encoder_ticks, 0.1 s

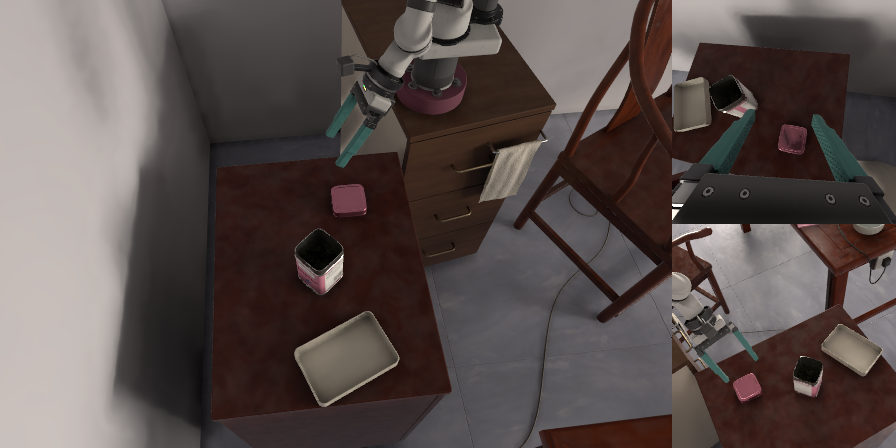R joints 30 13 135 -90 25 -52, 285 -267 209, 21 -54 -82, -98 -11 -18, 80. Camera 887 -336 917, -52 6 -86, 11 99 0
2392,2201,3585,1024,2327,1457,80

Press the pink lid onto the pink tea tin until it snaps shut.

2293,2346,3568,911,2480,1611,80
